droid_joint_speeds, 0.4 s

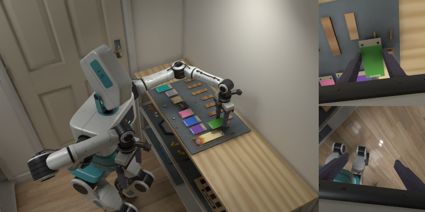R joints -10 134 46 119 -38 91 -128, 297 -224 249, 0 0 -100, 0 -100 0, 128. L joints 103 50 -98 70 97 -94 67, 549 388 77, 0 1 -100, 74 -67 0, 57. Torso joints 243. Base. Camera 726 -838 1308, -31 67 -68, 92 39 -3

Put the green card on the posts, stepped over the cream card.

[0.00, 0.00, 0.00, 0.01, 0.00, -0.01, 0.00, 0.00, 0.01, -0.07, 0.01, 0.48, 0.04, 0.05, 0.55, 0.60, 0.003, 0.000, 0.000, 0.000]
